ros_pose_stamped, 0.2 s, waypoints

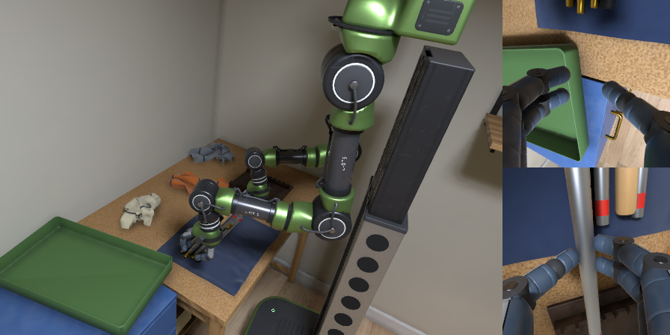R 352 -89 73, 28 -5 -96, 95 -14 28, 11, tips 0 -14 145, 12 14 147, -12 14 146. L 394 288 143, 42 -6 -91, -90 13 -42, 30, tips 0 24 146, 12 -23 146, -12 -23 146. Base. Camera 36 956 939, 25 -81 -52, -92 -37 13
right_pose: {position: {x: 0.3517, y: -0.0891, z: 0.0732}, orientation: {x: 0.748, y: 0.648, z: 0.089, w: 0.111}}
right_gripper: {position: 0.0113}
right_thumb: {thumb_x: 0.0000, thumb_y: -0.0142, thumb_z: 0.1446}
right_index: {index_x: 0.0115, index_y: 0.0141, index_z: 0.1465}
right_middle: {middle_x: -0.0115, middle_y: 0.0142, middle_z: 0.1465}
left_pose: {position: {x: 0.3943, y: 0.2876, z: 0.1433}, orientation: {x: -0.640, y: 0.737, z: -0.165, w: 0.142}}
left_gripper: {position: 0.0301}
left_thumb: {thumb_x: 0.0000, thumb_y: 0.0241, thumb_z: 0.1457}
left_index: {index_x: 0.0115, index_y: -0.0232, index_z: 0.1464}
left_middle: {middle_x: -0.0115, middle_y: -0.0232, middle_z: 0.1464}
base: {forward: 0.0000, left: 0.0000, turn_left: 0.000}

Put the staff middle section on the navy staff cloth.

right_pose: {position: {x: 0.3545, y: -0.0353, z: 0.0707}, orientation: {x: 0.745, y: 0.649, z: 0.103, w: 0.118}}
right_gripper: {position: 0.0000}
right_thumb: {thumb_x: 0.0000, thumb_y: -0.0034, thumb_z: 0.1401}
right_index: {index_x: 0.0115, index_y: 0.0039, index_z: 0.1429}
right_middle: {middle_x: -0.0115, middle_y: 0.0038, middle_z: 0.1429}
left_gripper: {position: 0.0300}
left_thumb: {thumb_x: 0.0000, thumb_y: 0.0240, thumb_z: 0.1458}
left_index: {index_x: 0.0115, index_y: -0.0236, index_z: 0.1460}
left_middle: {middle_x: -0.0115, middle_y: -0.0238, middle_z: 0.1465}
base: {forward: 0.0002, left: 0.0000, turn_left: 0.000}
